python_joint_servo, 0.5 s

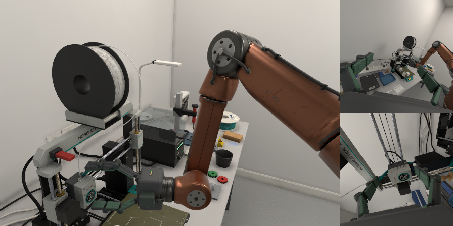R joints 144 95 146 118 -48 -80 82, 463 -637 285, 91 -42 -3, -2 3 -100, 114. L joints 54 44 -16 93 -58 60 -42, 568 32 539, 9 -99 -7, -99 -10 4, 138. Torso joints 421. Camera 473 -116 706, -35 -85 -39, -93 37 4
right.servo_j([2.513, 1.653, 2.545, 2.063, -0.846, -1.388, 1.434])
right.gripper.move(0.114)
left.servo_j([0.947, 0.764, -0.283, 1.627, -1.017, 1.053, -0.730])
left.gripper.move(0.138)
torso.move(0.421)

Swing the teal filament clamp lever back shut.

right.servo_j([2.503, 1.668, 2.559, 2.058, -0.851, -1.388, 1.419])
right.gripper.move(0.084)
